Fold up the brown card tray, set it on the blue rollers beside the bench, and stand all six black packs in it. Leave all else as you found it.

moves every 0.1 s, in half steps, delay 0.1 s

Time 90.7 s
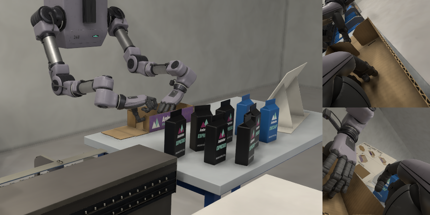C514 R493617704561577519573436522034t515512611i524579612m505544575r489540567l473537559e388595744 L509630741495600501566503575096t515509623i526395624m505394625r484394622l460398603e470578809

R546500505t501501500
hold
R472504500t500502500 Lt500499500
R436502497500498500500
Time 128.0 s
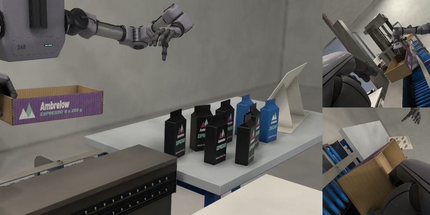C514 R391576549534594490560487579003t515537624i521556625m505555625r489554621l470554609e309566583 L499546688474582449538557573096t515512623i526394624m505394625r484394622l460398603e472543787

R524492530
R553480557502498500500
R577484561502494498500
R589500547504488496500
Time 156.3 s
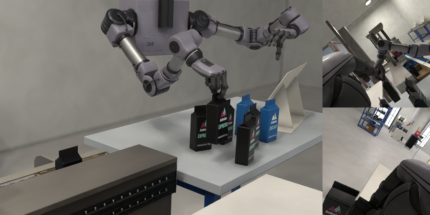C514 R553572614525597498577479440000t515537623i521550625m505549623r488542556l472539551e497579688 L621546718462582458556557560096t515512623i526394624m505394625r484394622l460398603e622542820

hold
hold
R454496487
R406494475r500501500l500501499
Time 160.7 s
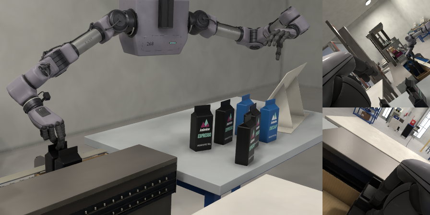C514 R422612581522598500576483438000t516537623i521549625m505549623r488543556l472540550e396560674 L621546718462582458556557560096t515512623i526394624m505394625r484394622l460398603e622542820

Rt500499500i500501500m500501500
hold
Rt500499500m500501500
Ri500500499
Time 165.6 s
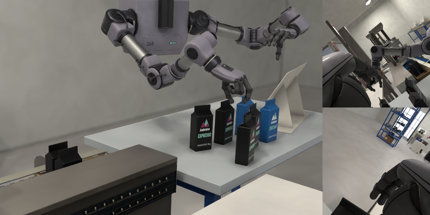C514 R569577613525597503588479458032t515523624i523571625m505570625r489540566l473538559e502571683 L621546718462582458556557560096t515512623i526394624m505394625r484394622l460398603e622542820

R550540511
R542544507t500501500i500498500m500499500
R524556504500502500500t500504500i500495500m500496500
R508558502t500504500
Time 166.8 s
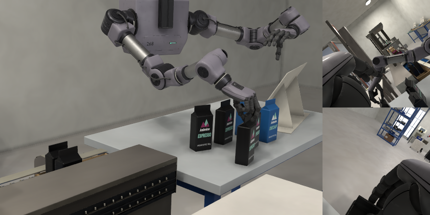C514 R579592615525597503588479457014t515532624i522561626m505562626r489540566l473538560e504572688 L621546718462582458556557560096t515512623i526394624m505394625r484394622l460398603e622543820

Rt500505500i499494500m500494500
Rt500505500i499494500m500494500
Rt500501500i500495500m500494500
Rt500509497i500494498m500496498r500500499l500500499
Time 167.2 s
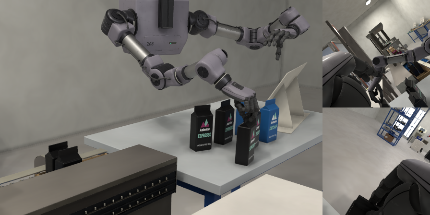C514 R579592615525597503588479457003t515537625i521554626m505555626r489540566l473538560e504572688 L621546718462582458556557560096t515512623i526394624m505394625r484394622l460398603e622542820

Rt502524490i499488494m500491494r500500497l500500498
Rt505536481i499482491m500486490l500500497
Rt505536480i498481490m500485490r500500497
R502496500i498479490m500484490r500500497l500500498
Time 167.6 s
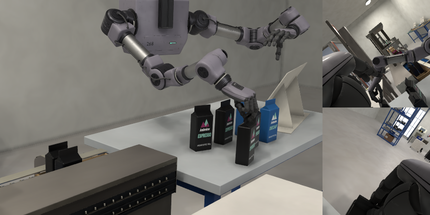C514 R579593615525597504588479457000t515540624i521553625m505552624r489540564l473538558e504572688 L621546718462582458556557560096t515512623i526394624m505394625r484394622l460398603e622543820

R502486500l500500498
R500470500t506534481r500500497l500500498
R500444498l500500498
R500422498r500501497l500501498
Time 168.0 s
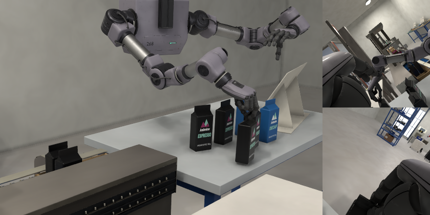C514 R579591615525597504588479457000t515540623i521553626m505552624r489540561l473538555e505571687 L621546718462582458556557560096t515512623i526394624m505394625r484394622l460398603e622543820

R500410500
R500416500r500501498l500501498
R500444500
Ri498478489r500501498l500501498
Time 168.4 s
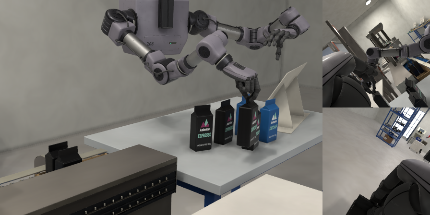C514 R579576615525597503588479457000t515540623i521553626m505552624r488541558l473539553e507565685 L621546718462582458556557560096t515512623i526394624m505394625r484394622l460398603e622542820

hold
hold
R454496489500502500500
R406494479500504500500
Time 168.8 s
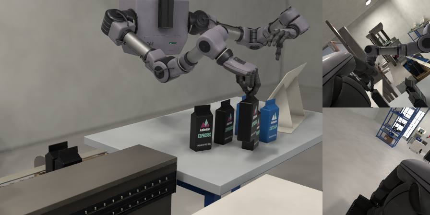C514 R579571615525597504588479457000t515540623i521553626m505552624r488542556l472540551e508564684 L621546718462582458556557560096t515512623i526394624m505394625r484394622l460398603e622542820

R382496474500506500500
R382496474500506500500
R384494474500506500500
R382494474502506500500
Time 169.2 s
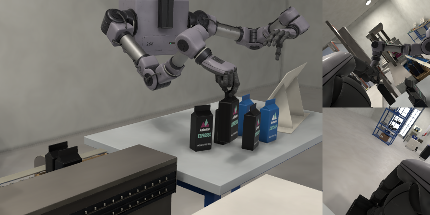C514 R558570610525597502586479454000t515540623i521553626m505552624r488542556l472540551e496573680 L621546718461582458556557560096t515512623i526394624m505394625r484394622l460398603e622542820

R382494474502506500500
R384494474
R384496474500504500500
R386494474500506500500
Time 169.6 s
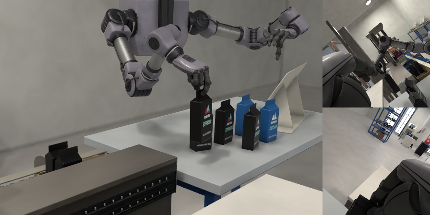C514 R534569605526597502584479450000t515540623i521553626m505552624r488542556l472540551e477579672 L621546718462582458556557560096t515512623i526394624m505394625r484394622l460398603e622542820

R386494476502506500500
R386494476502506500500
R384496474500506500500
R386494474500506500500
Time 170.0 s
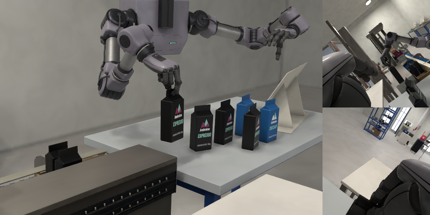C514 R509569600526597501582479446000t515540623i521553626m505552624r488542556l472540551e450579667 L621546718462582458556557560096t515512623i526394624m505394625r484394622l460398603e622542820

R384494474502506500500
R382494474502506500500
R384496476500506498500
R384496476500506498500
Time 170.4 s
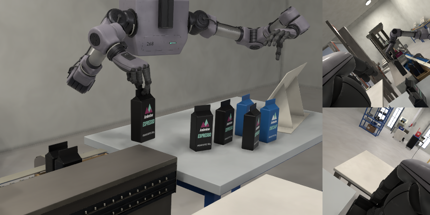C514 R485568595525597500579479443000t515540623i521553626m505552624r488542556l472540551e420571666 L621546718462582458556557560096t515512623i526394624m505394625r484394622l460398603e622542820

R388494476500506500500t507534481i498478488m500485491r500501500l500501500
R386492474500506500500
R386494474500506500500
R390494476500506500500
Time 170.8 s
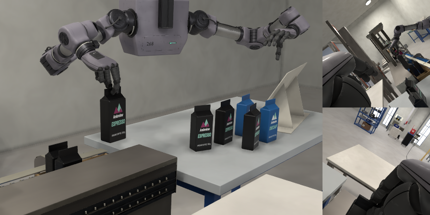C514 R462567590526597499577479440000t515540624i521552625m505552624r488543556l472540551e396555671 L621546718462582458556557560096t515512623i526394624m505394625r484394622l460398603e622542820

R430496485
R474496494500502500500
hold
hold
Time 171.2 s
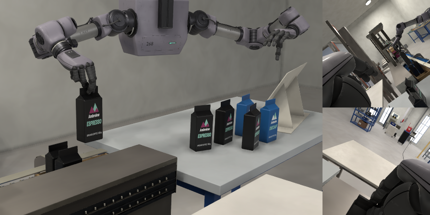C514 R446566586526597498575479438000t515540624i521552625m505552624r488543556l472541551e386542675 L621546718461582458556557560096t515512623i526394624m505394625r484394622l460398603e622542820

R502532502500498502500
R506566504502496502500
R506594506502496502500
R504600502
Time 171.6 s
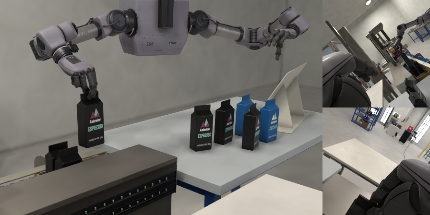C514 R447570586525597499576480438000t515540624i521552625m505552624r488543556l472541551e387545675 L621546718462582458556557560096t515512623i526394624m505394625r484394622l460398603e622543820

R500606500
R500604500
R500606500
R500600500
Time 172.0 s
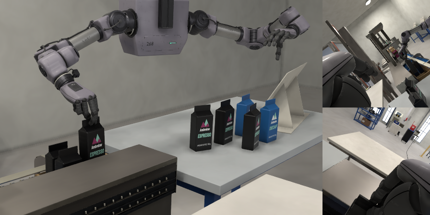C514 R447592587525597500577480439000t515540624i521552625m505552624r488543556l472541551e391557677 L621546718462582458556557560096t515512623i526394624m505394625r484394622l460398603e622543820

R500572500
R500542498
R498516498
R500508498
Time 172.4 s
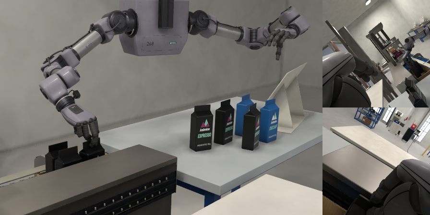C514 R447611587525597500577480439000t515540624i521552625m505552624r488543556l472541551e396567679 L621546718462582458556557560096t515512623i526394624m505394625r484394622l460398603e622542820

hold
R498504500t504527487i499482492m500489494
Rt501509497i499494498m500496498
Rt500499500i500500499m500501500
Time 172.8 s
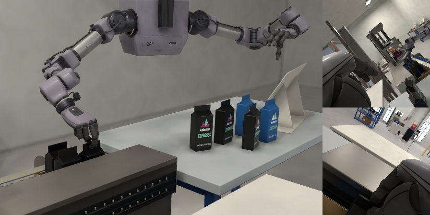C514 R448612587525597500577480439000t515540623i521553625m505552624r488543556l472541551e397567679 L621546718462582458556557560096t515512623i526394624m505394625r484394622l460398603e622542820

Ri500500499
Rt500499500i500500499
Ri500501500m500501500
Rt500498500i500502500m500503500
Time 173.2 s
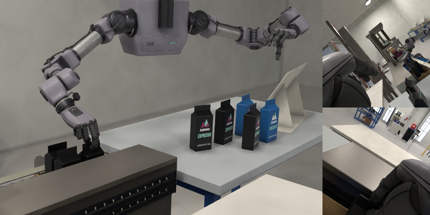C514 R447612587525597500577480439001t515538624i521555625m505554625r488543556l472541551e397567679 L621546718462582458556557560096t515512623i526394624m505394625r484394622l460398603e622543820

Rt500493500i501508500m500508500r500499503l500499502
Rt500492500i501510500m500509500r500497506l501498505
Rt500495501r500497507l501497506
Rt500498500i500503500m500502500r500498506l500498505
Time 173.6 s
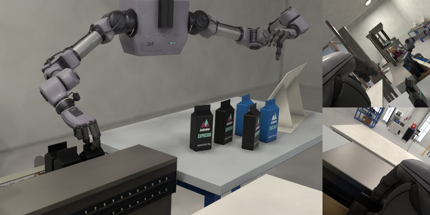C514 R447612587525597500577480439014t515532624i522562625m505561625r488542559l472539553e397567679 L621546718462582458556557560096t515512623i526394624m505394625r484394622l460398603e622543820

Ri500499500r500500504l500499504
Rr500500503
hold
hold
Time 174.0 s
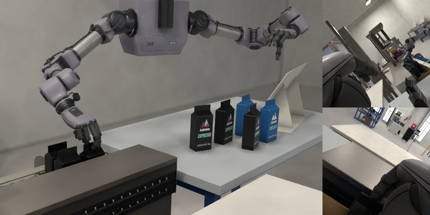C514 R447612587525597500577480439018t515530624i522564625m505563625r489540565l473537559e397567679 L621546718462582458556557560096t515512623i526394624m505394625r484394622l460398603e622542820

R500470500t500495500i500504500m500505500
R500438500t500493500i501507500m500507500
R500406498
R504394500
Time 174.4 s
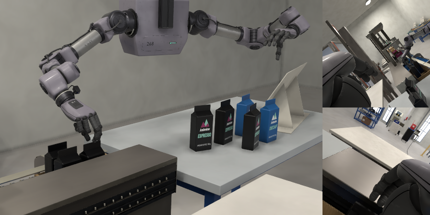C514 R447604587524597500577480439028t515525624i522569625m505568625r489540566l473537559e394564679 L621546718462582458556557560096t515512623i526394624m505394625r484394622l460398603e622542820

R528392500500506500500
R556408501500512500500
R588444503500516498500
R608474502500520498500
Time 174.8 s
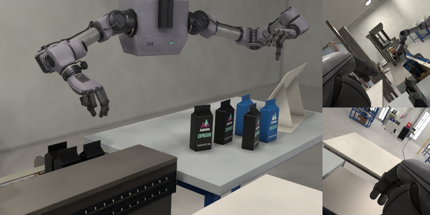C514 R455583587524597498573481435032t515524624i523571625m505570625r489540566l473537559e392556676 L621546718462582458556557560096t515512623i526394624m505394625r484394622l460398603e622543820

R622488502500522500500
R624492500498524500500
R622492500498524500500
R622494500498524500500
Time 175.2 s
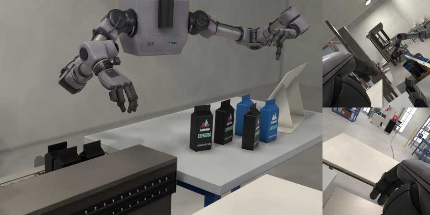C514 R479581587524597494561480424032t515523624i523571625m505570625r489540566l473537559e415575672 L621546718462582458556557560096t515512623i526394624m505394625r484394622l460398603e622543820

R624494502500524502500
R624494502500522502500
R622494502498522502500
R620496500498522502500
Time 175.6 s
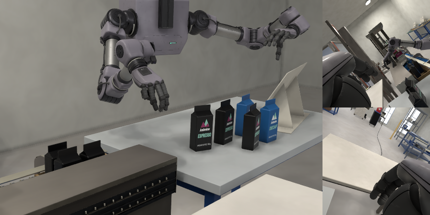C514 R502579587523597490549480415032t515523624i523571625m505570625r489540566l473537559e452585672 L621546718462582458556557560096t515512623i526394624m505394625r484394622l460398603e622543820

R624496502500524502500
R622496502500524502500
R624494502498524502500
R614496502498520502500
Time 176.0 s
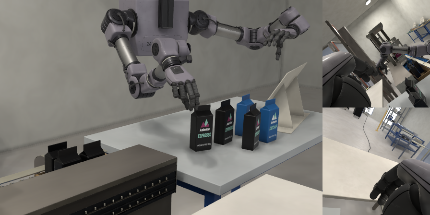C514 R530577587521597486532480407032t515523624i523571625m505570625r489540566l473537559e483581678 L621546718462582458556557560096t515512623i526394624m505394625r484394622l460398603e622543820

R574498501498512500500
R530502500
hold
hold
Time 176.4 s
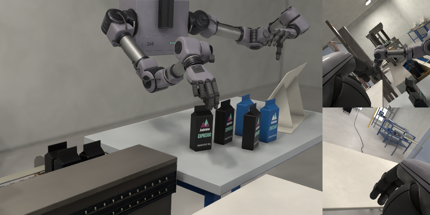C514 R542576587519597484525479405032t515523624i523571625m505570625r489540566l473537559e497574682 L621546718462582458556557560096t515512623i526394624m505394625r484394622l460398603e622543820

hold
hold
B497499502
B489497506
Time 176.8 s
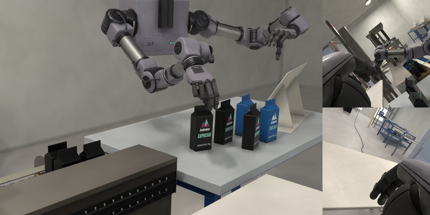C514 R542577587519597483525479405032t515523624i523571625m505570625r489540566l473537559e496575682 L621546718462582458556557560096t515512623i526394624m505394625r484394622l460398603e622542820

B477494513
B465491520
R496504506 B454488526
B446485530
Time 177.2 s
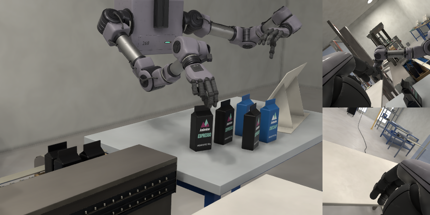C514 R542577597520597484529479407032t515523624i523571625m505570625r489540566l473537559e493575688 L615546731463582456554557562096t515512623i526394624m505394625r484394622l460398603e614543830

B440483534
B437483536
B434482537
B436482536
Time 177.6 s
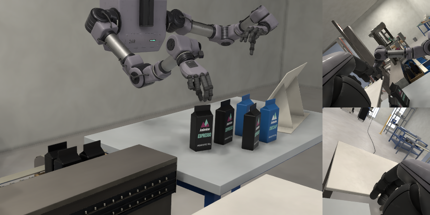C514 R540577617521597486537479409032t515523624i523571625m505570625r489540566l473537559e482575705 L601546757467582453548557567096t515512623i526394624m505394625r484394622l460398603e588542858

B439483534
B447486530
B455488526
B465491520
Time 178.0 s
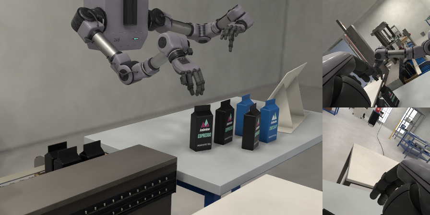C514 R534577643522597489546479414032t515523624i523571625m505570625r489540566l473537559e469575722 L579546789473582450540557572096t515512623i526394624m505394625r484394622l460398603e559542885

B476494514
B488497507
hold
hold
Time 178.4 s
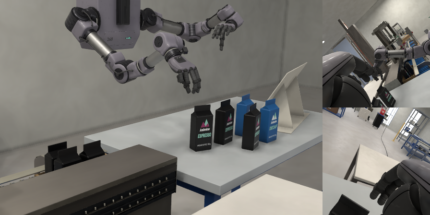C514 R532577651523597489549479416032t515523624i523571625m505570625r489540566l473537559e462575729 L572546798474582449538557573096t515512623i526394624m505394625r484394622l460398603e545542896

hold
hold
hold
hold
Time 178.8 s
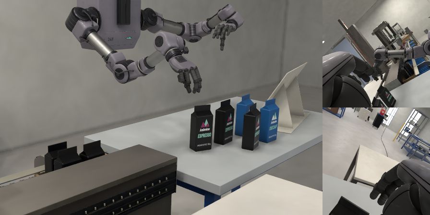C514 R532577650523597489549479416032t515523624i523571625m505570625r489540566l473537559e462575729 L572546797474582449538557573096t515512623i526394624m505394625r484394622l460398603e546542896

R522512492
R544528483
R550538481
R542544485i500498500m500499500
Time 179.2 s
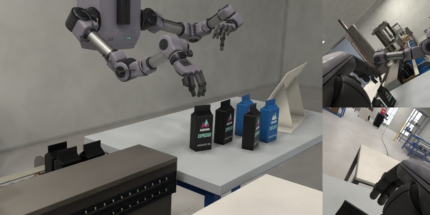C514 R538581648523597490550479416032t515523624i523571625m505570625r489540566l473537559e464572728 L572546797474582449538557573096t515512623i526394624m505394625r484394622l460398603e546543896

R526556492t500504500i500495500m500496500
R510560498
R500540500i500496500m500496501
R500514500t500503501
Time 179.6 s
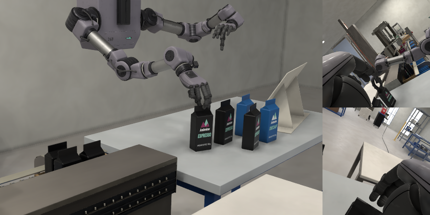C514 R542592647523597490550480416024t515527624i522566625m505566625r489540566l473537559e464571728 L572546798474582449538557573096t515512623i526394624m505394625r484394622l460398603e546543896

Rt500502500i500498500m500499500
Rt501512497i499493498m500494497r500500498l500501498
Rt500501500i500497500m500496500r500500501l500501500
Rt500502501i500497501m500496501r500500501l500500501
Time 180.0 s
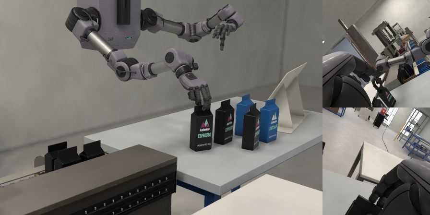C514 R542592646523597489549479416012t516534623i522561624m505562624r489540565l473538558e464572728 L572546797474582449538557573096t515512623i526394624m505394625r484394622l460398603e546542896

Ri500498501m500498501r500500501
Rt500503500i500495500m500495500
Rt500505500i499494500m500495500
Rt500505500i499495500m500495500
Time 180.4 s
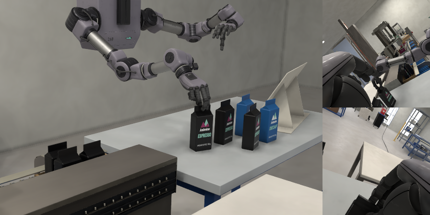C514 R542592646523597489549479416009t515534624i521558625m505558625r489540566l473537560e464572728 L572546798474582449538557573096t515512623i526394624m505394625r484394622l460398603e546542896

Rt500504500i499494500m500495500
Rt500505500i500498500m500495500
Rt500504499i500496499m500498499
Rt502518493i499489495m500493495r500500498l500500498
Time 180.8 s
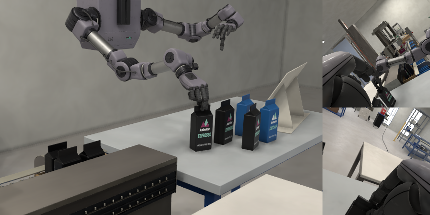C514 R542592646523597489549479416001t515538625i521554626m505553626r489540566l473537560e464572728 L572546797474582449538557573096t515512623i526394624m505394625r484394622l460398603e546542896

Rt504531485i499482492m500486491r500500497
Rt505536479i498479489m500483489r500500497l500500497
Rt505535480r500500497
Rt505535480i498478489m500482489r500500497l500500498
Rr500500497l500500498
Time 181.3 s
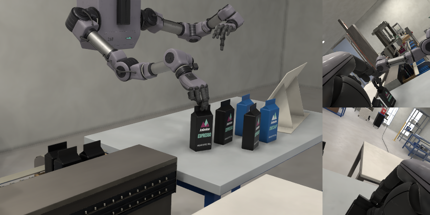C514 R542592647523597489549479416000t515541624i521553626m505552625r489540563l473538557e464572728 L572546798474582449538557573096t515512623i526394624m505394625r484394622l460398603e546543896

R500496498r500500497l500500498
R500488498
R500472500r500501497l500501498
R500444500
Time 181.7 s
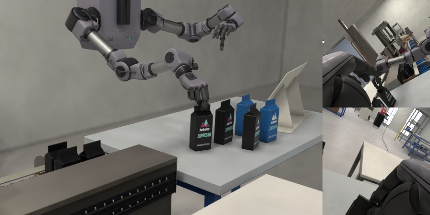C514 R542592646523597489549479416000t515541624i521553626m505552625r489540559l473538555e464572728 L572546798474582449538557573096t515512623i526394624m505394625r484394622l460398603e546543896

R502420500
R502410498r500501499l500501498
R500416498500500502500
R500446500
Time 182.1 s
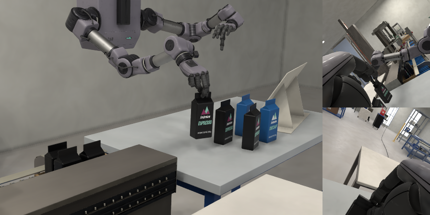C514 R542578646523597489549479416000t515541624i521553626m505552625r488541557l473539553e467567726 L572546798474582449538557573096t515512623i526394624m505394625r484394622l460398603e546542896

R500478500r500501499l500501499
hold
hold
R458496481500496500500
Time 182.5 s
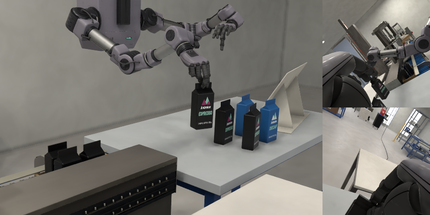C514 R542571646522597489550479416000t515541624i521553626m505552625r488542556l472540551e468564725 L572546798474582449538557573096t515512623i526394624m505394625r484394622l460398603e546543896

R417494461500492500500
R391494448500490500500
R395494450500490500500
R397494452500490500500
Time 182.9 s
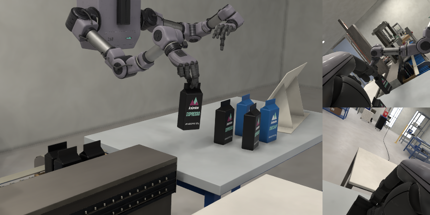C514 R531570642523597490552479417000t515541624i521553626m505552625r488543555l472540551e460569719 L572546798474582449538557573096t515512623i526394624m505394625r484394622l460398603e546542896

R397494454500490500500
R393492450500490500500
R395492450500490500500
R397492450500490500500
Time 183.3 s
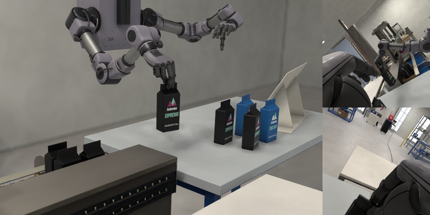C514 R510570632524597491558479421000t515541624i521553626m505552625r488543555l472540551e443574708 L572546798474582449538557573096t515512623i526394624m505394625r484394622l460398603e546542896

R397494452502490500500
R395494452500490500500
R397492452500490500500t506534481i498477489m500483490
R397492454500490500500
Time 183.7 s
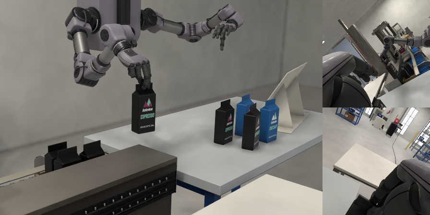C514 R485568620524597493565479427000t515541624i521553626m505552625r488543555l472540551e421573696 L572546798474582449538557573096t515512623i526394624m505394625r484394622l460398603e546542896

R395492452500490500500
R397494452500492500500
R397494450500492500500
R397492450500490500500
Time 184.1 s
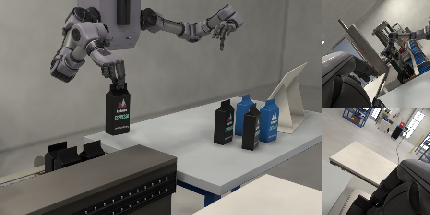C514 R467567612524597495569479431000t515540624i521553626m505552625r488543555l472540551e400566689 L572546798474582449538557573096t515512623i526394624m505394625r484394622l460398603e546542896

R397492452500490500500
R397492452500490498500
R403494455500492498500
R440494473
